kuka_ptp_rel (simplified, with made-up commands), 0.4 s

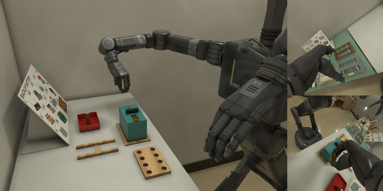R joints 100 70 -101 75 130 -95 -99, 404 -425 179, 1 0 -100, -26 97 -1, 16, tips 15 30 124, 23 61 125, 6 61 125, -10 43 56, -22 42 51. L joints 87 63 -50 119 76 -101 49, 418 281 339, 0 0 -100, -100 0 0, 96, tips 15 12 123, 21 -106 124, 4 -106 125, -13 -107 122, -28 -104 102. Torso joints 360. Base. Camera 751 561 627, -38 -82 -42, -91 42 0

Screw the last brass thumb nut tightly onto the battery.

R: PTP_REL {A1 -0.74, A2 -8.22, A3 -0.22, A4 0.90, A5 -2.43, A6 -9.41, A7 -15.91}
R: GRIP(1.5)
L: PTP_REL {A1 0.11, A2 -0.08, A3 0.04, A4 -0.08, A5 0.05, A6 -0.13, A7 -0.02}
